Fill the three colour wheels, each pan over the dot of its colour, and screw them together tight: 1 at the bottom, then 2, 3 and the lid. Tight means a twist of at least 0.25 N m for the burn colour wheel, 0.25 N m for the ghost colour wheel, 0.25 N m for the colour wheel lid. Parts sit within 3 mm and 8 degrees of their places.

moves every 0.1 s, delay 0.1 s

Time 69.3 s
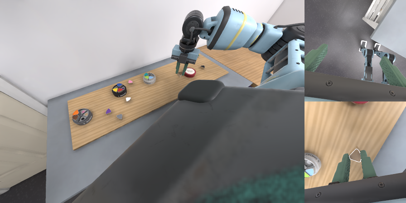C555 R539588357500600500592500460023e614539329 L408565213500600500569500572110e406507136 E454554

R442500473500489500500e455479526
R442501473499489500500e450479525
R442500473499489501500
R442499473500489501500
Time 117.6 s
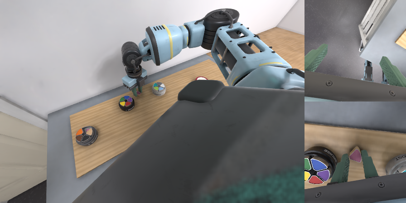C555 R486605337499600500565501576023e561535349 L409565213500600500569500572110e406507136 E454554

hold
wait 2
R500486500
R499471500500499500500
R495461495500498500500
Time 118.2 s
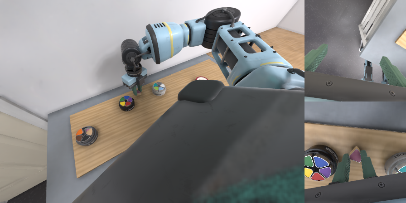C555 R486601337499600500565501576023e561534349 L409565213500600500569500572110e406507136 E454554

R489461488500495500500e490481498
R479475478500491500500e476482497
R469491468500487499500e463492497
R463500460500484499500e452497494
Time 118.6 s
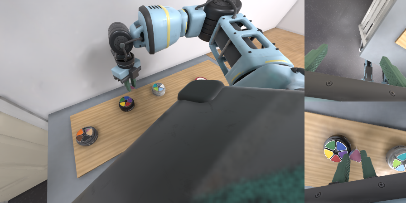C555 R479589330499600500557501582023e556527348 L408566213500600500569500572110e406507136 E454554

R458499455500482500500e447497490
R456499453500481501500e444497485
R456501452500481500500e445499481
R456502452500481500500e446501477
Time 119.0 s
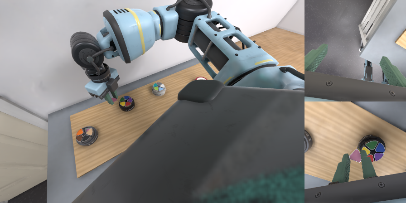C555 R461588311500600500533500595023e534526344 L408566213500600500569500572110e406507136 E454554

R457504453500482500500e448503473
R461504458500483501500
R467506464500485501500
R476505474500490501500
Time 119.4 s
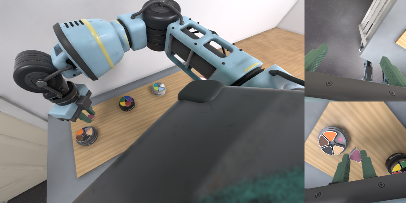C555 R444589291500600500506500600023e511527332 L408566213500600500569500572110e406507136 E454554

R485504484500494500500
R493502494
hold
R500500500500500501500
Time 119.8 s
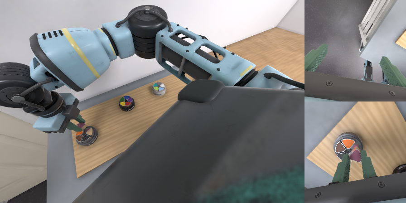C555 R438591285500600500498500600023e503529325 L408566213500600500569500572110e406507136 E454554

hold
hold
R500505501
R501510501499501500500
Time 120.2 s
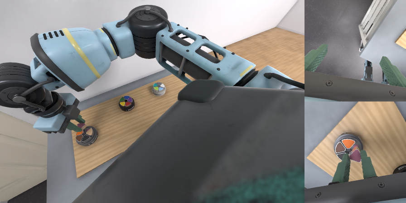C555 R438591285500600500498500600023e503529325 L408566213500600500569500572110e406507136 E454554

R501513501
R501513500
R500511500
R500508500
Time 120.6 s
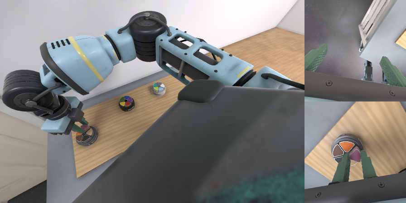C555 R438597285500600499499501600023e503531326 L408565213500600500569500572110e406507136 E454554

R500506500
R500504500
R500502500
hold
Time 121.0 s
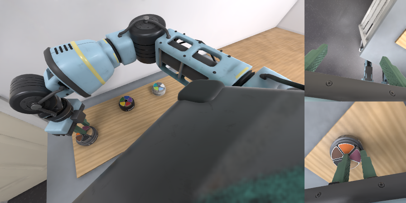C555 R438599285500600499499501600023e503533326 L408565213500600500569500572110e406507136 E454554

hold
R500500500500500500510
R500500500500500500505
hold
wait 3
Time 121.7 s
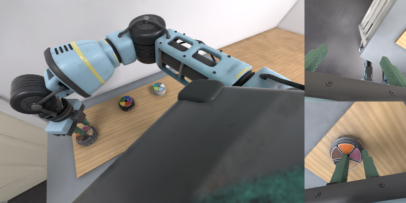C555 R438599285500600499499501600028e503533326 L408566213500600500569500572110e406507136 E454554

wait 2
R500496500
R500491500500500500540
R500488500500504500540
R500489500500510500540
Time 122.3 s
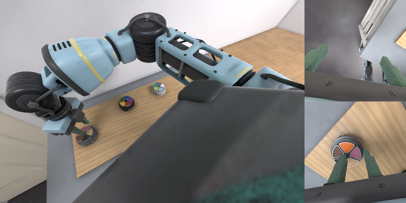C555 R438596285500600499502501600049e503531326 L408566213500600500569500572110e406507136 E454554

R500493499500520500540e499491498
R500497499500529500532
R500499498500538500500
R500500498500544500500
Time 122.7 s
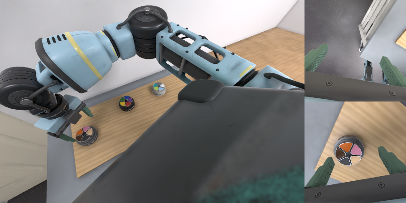C555 R438594285499600500534501594096e503529326 L408565213500600500569500572110e406507136 E454554

R500500497500547500500
R500500497500548500500e498493497
R500500498500548500500
R500500498500549500500
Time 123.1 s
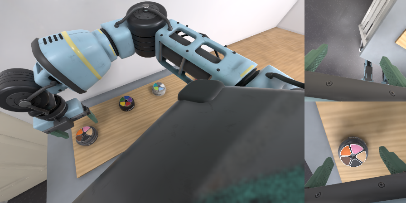C555 R438594284499600500587501549096e503527325 L408565213500600500569500572110e406507136 E454554

R500500498500548500500
R500500497500548500500
R500500497500548500500e498492496
R500500498500548500500
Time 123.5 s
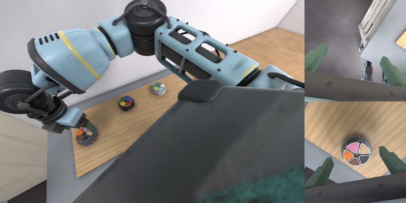C555 R438594283500600500598500478096e502525324 L408566213500600500569500572110e406507136 E454554

R500500498500548500500
R500500498500549500500
R500500497500549500500
R500500497500548500500e497490494
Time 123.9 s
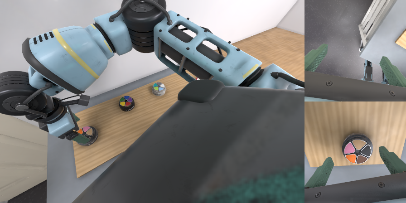C555 R438594282500600500558500419096e502523323 L408566213500600500569500572110e406507136 E454554

R500500498500548500500
R499499498500547500500
R500500498500541500500
R500500499500533500500
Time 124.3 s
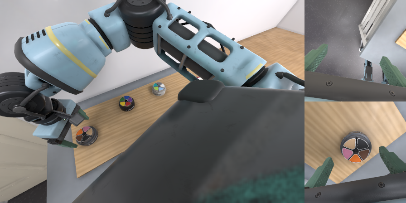C555 R438594281500600500491500400096e501519321 L408566213500600500569500572110e406507136 E454554

R500500499500524500500
R500500499501515500500
hold
R500500500500501500500
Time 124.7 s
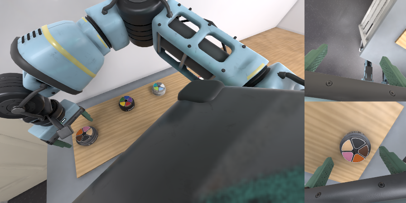C555 R438594280500600500461500408096e500517320 L408566213500600500569500572110e406507136 E454554

hold
hold
R500508500
R500517500
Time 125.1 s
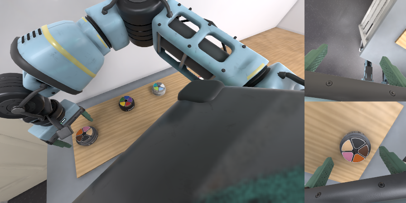C555 R438594280500600500461500408096e500517320 L408566213500600500569500572110e406507136 E454554

R500523500
R500523500500500501500
R500519500
R500513500
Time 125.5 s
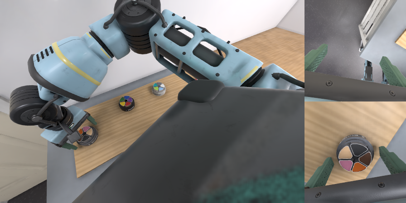C555 R438604280499600500461500408096e499522320 L408566213500600500569500572110e406507136 E454554

R500507500
hold
hold
R500500500500500500472
